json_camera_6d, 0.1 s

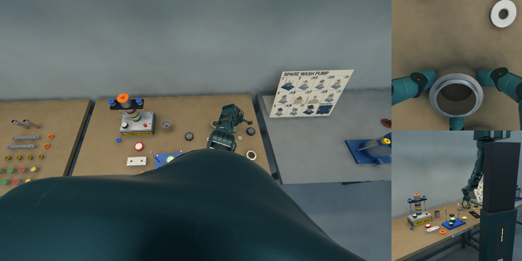R 231 -26 962, 0 45 89, -84 48 -24, 52, tips 0 -34 152, 29 17 152, -29 17 152. Base. Camera 868, 0 -45 -89
{"arm": {"position": [0.231, -0.026, 0.962], "rotation": [0.536, 0.753, -0.382, -0.844, 0.478, -0.243], "gripper": 0.052, "thumb": [0.000, -0.034, 0.152], "index": [0.029, 0.017, 0.152], "middle": [-0.029, 0.017, 0.152]}, "base": [0.000, 0.000, 0.000]}

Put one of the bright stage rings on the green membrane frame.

{"arm": {"position": [0.226, -0.031, 0.947], "rotation": [0.544, 0.749, -0.380, -0.839, 0.485, -0.246], "gripper": 0.037, "thumb": [0.000, -0.024, 0.149], "index": [0.015, 0.009, 0.147], "middle": [-0.015, 0.009, 0.147]}, "base": [0.000, 0.000, 0.000]}
